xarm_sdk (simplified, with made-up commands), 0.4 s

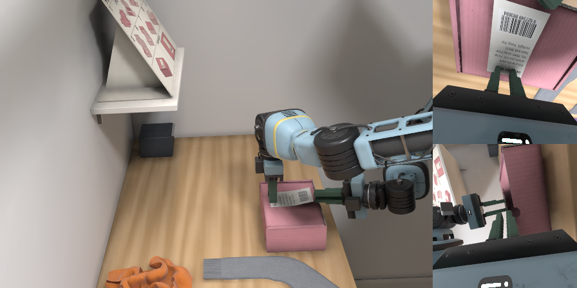R 403 -8 874, 98 -8 -17, -17 -5 -98, 8. L 527 3 866, 0 0 -100, -30 95 0, 20. Base. Camera 232 1383 1716, 28 -85 -44, -96 -29 -5
right.set_servo_cartesian([402.9, -7.6, 873.7, -99.8, -3.9, -94.1])
right.set_gripper_position(65)
left.set_servo_cartesian([526.8, 2.9, 865.9, 180.0, 0.1, -162.7])
left.set_gripper_position(154)
base.move(0.0, 0.0, 0.0)

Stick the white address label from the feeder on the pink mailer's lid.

right.set_servo_cartesian([381.6, -30.4, 860.0, -102.8, -5.0, -93.8])
right.set_gripper_position(71)
left.set_servo_cartesian([526.7, 2.9, 862.9, 179.9, -0.1, -162.8])
left.set_gripper_position(155)
base.move(0.1, 0.0, 0.0)
